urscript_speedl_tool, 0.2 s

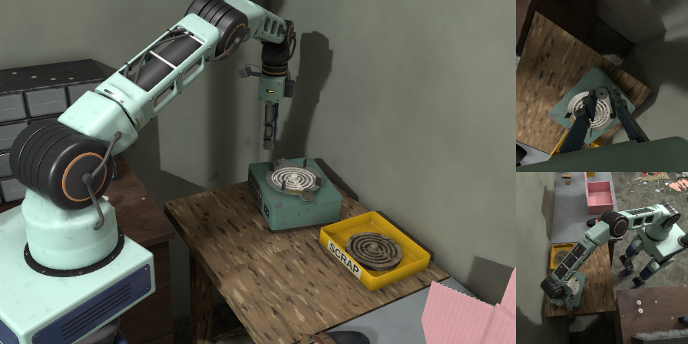R 61 634 1246, 0 100 0, 21 0 98, 25. Base. Camera 792, 2 51 86, 100 -5 0

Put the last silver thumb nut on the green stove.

speedl(in_tool([-0.094, 0.045, 0.058, 0.00, 0.04, -1.88]), a=5)
rq_move(219)
set_base([0.000, 0.000, 0.00])
